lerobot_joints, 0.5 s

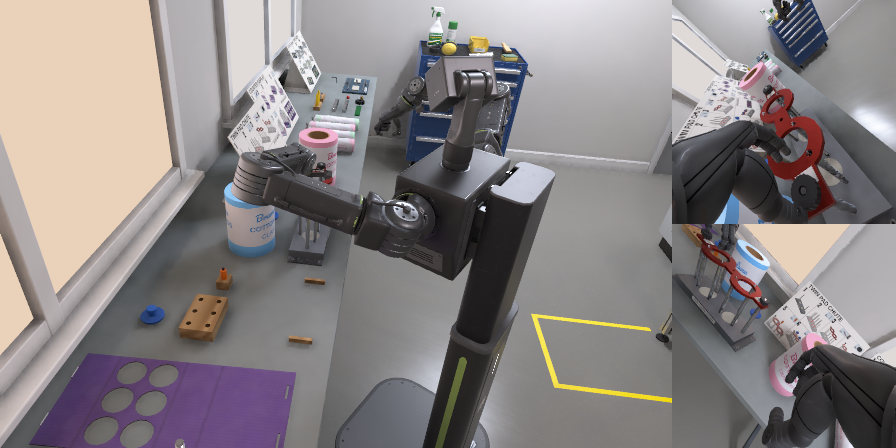R joints -30 109 19 78 139 -57 -57, 502 -480 1046, 0 0 -100, 77 64 0, 20, tips 14 16 91, 14 61 91, 5 36 62, -9 33 56, -18 33 50. L joints 108 31 -112 109 83 -39 30, 490 -5 998, 0 0 -100, -57 82 0, 55, tips 7 -1 104, 20 -68 105, 5 -69 105, -8 -34 55, -18 -33 50. Torso joints 720. Base. Camera -306 982 1735, 48 -69 -55, -80 -60 5
{"right_j1.pos": -30.0, "right_j2.pos": 108.8, "right_j3.pos": 18.6, "right_j4.pos": 78.4, "right_j5.pos": 139.3, "right_j6.pos": -57.1, "right_j7.pos": -56.6, "right_grip.pos": 25, "right_thumb_x.pos": 13.8, "right_thumb_y.pos": 16.4, "right_thumb_z.pos": 90.5, "right_index_x.pos": 13.9, "right_index_y.pos": 61.4, "right_index_z.pos": 91.3, "right_middle_x.pos": 5.4, "right_middle_y.pos": 36.5, "right_middle_z.pos": 62.3, "right_ring_x.pos": -8.6, "right_ring_y.pos": 33.4, "right_ring_z.pos": 55.6, "right_little_x.pos": -18.2, "right_little_y.pos": 32.9, "right_little_z.pos": 49.8, "left_j1.pos": 108.0, "left_j2.pos": 30.8, "left_j3.pos": -112.4, "left_j4.pos": 109.4, "left_j5.pos": 82.6, "left_j6.pos": -38.9, "left_j7.pos": 29.7, "left_grip.pos": 68, "left_thumb_x.pos": 7.4, "left_thumb_y.pos": -1.4, "left_thumb_z.pos": 103.9, "left_index_x.pos": 20.5, "left_index_y.pos": -68.3, "left_index_z.pos": 105.3, "left_middle_x.pos": 5.0, "left_middle_y.pos": -68.9, "left_middle_z.pos": 105.3, "left_ring_x.pos": -8.4, "left_ring_y.pos": -33.9, "left_ring_z.pos": 55.3, "left_little_x.pos": -17.9, "left_little_y.pos": -32.8, "left_little_z.pos": 50.0, "t1.pos": 720.0, "forward.pos": 0.0, "left.pos": 0.0, "turn_left.pos": 0.0}

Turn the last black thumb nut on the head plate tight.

{"right_j1.pos": -29.3, "right_j2.pos": 108.5, "right_j3.pos": 18.3, "right_j4.pos": 78.7, "right_j5.pos": 138.9, "right_j6.pos": -57.2, "right_j7.pos": -56.3, "right_grip.pos": 25, "right_thumb_x.pos": 13.4, "right_thumb_y.pos": 15.7, "right_thumb_z.pos": 90.4, "right_index_x.pos": 13.5, "right_index_y.pos": 61.5, "right_index_z.pos": 91.0, "right_middle_x.pos": 5.4, "right_middle_y.pos": 36.5, "right_middle_z.pos": 61.8, "right_ring_x.pos": -8.7, "right_ring_y.pos": 34.0, "right_ring_z.pos": 54.8, "right_little_x.pos": -18.0, "right_little_y.pos": 32.9, "right_little_z.pos": 49.8, "left_j1.pos": 108.4, "left_j2.pos": 26.6, "left_j3.pos": -112.5, "left_j4.pos": 107.9, "left_j5.pos": 81.2, "left_j6.pos": -38.5, "left_j7.pos": 33.4, "left_grip.pos": 51, "left_thumb_x.pos": 14.8, "left_thumb_y.pos": -15.8, "left_thumb_z.pos": 104.1, "left_index_x.pos": 20.4, "left_index_y.pos": -68.5, "left_index_z.pos": 105.3, "left_middle_x.pos": 5.8, "left_middle_y.pos": -69.3, "left_middle_z.pos": 105.2, "left_ring_x.pos": -8.5, "left_ring_y.pos": -34.0, "left_ring_z.pos": 54.5, "left_little_x.pos": -17.5, "left_little_y.pos": -33.1, "left_little_z.pos": 49.2, "t1.pos": 720.0, "forward.pos": -0.1, "left.pos": 0.0, "turn_left.pos": 0.0}
